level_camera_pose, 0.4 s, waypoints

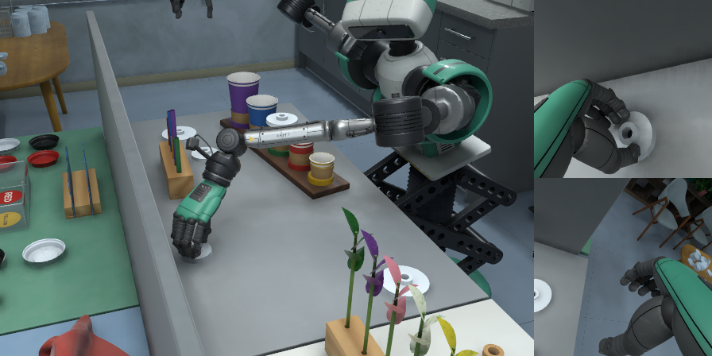R -213 383 1702, 0 100 0, -100 0 3, 76, tips 15 1 125, 21 92 126, 4 92 125, -12 92 122, -27 93 108. L -152 688 987, 0 100 -1, 66 1 75, 36, tips 16 -22 124, 21 -72 126, 4 -73 125, -12 -73 122, -27 -75 110. Base. Camera 1495, 0 48 88, 100 0 0
R447596675500600500400500503076t500500500i500500500m500500500r500500500l500500500 L462672497500600499566501575036t500500500i500500500m500500500r500500500l500500500 B500500500

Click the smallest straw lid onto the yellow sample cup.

Rr500499500l500501500 L462673497500600499566501575036t499500500m500501500r500499500l500501500
